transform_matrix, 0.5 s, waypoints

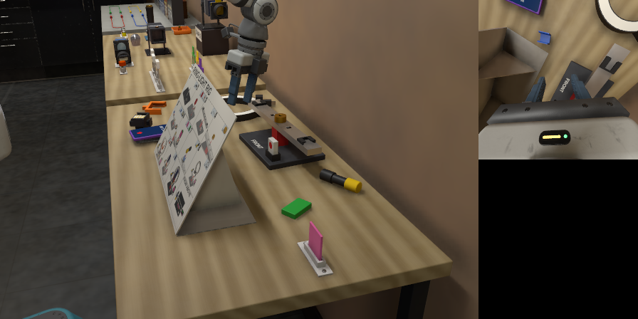R 704 9 841, -20 9 -98, 92 35 -16, 52. Base. Camera 150 -961 1220, 44 78 -44, 87 -50 -2
matrix: -0.326 0.923 -0.204 0.704 0.933 0.348 0.087 0.009 0.151 -0.162 -0.975 0.841; gripper: 0.052
base: 0.000 0.000 0.000

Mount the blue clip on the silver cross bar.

matrix: -0.768 0.562 -0.307 0.668 0.573 0.817 0.063 0.046 0.286 -0.128 -0.950 0.820
